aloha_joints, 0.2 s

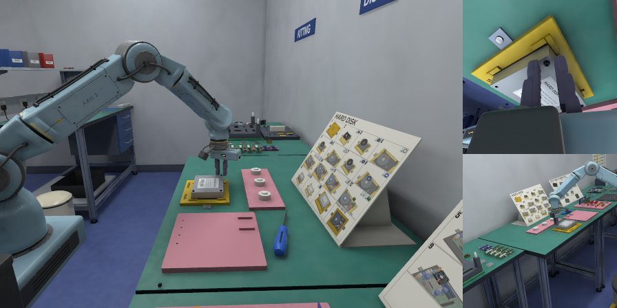R joints 57 50 7 81 -23 58 -42, 428 -483 874, 0 0 -100, -36 -93 0, 16. Torso joints 505. Base. Camera -508 -496 1219, 96 -3 -29, -3 -100 0
[0.989, 0.876, 0.122, 1.406, -0.397, 1.011, -0.727, 0.22, 0.505, 0.000, 0.000, 0.000]

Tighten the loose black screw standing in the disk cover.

[1.061, 0.880, 0.238, 1.419, -0.514, 1.014, -1.146, 0.22, 0.505, 0.000, 0.000, 0.000]
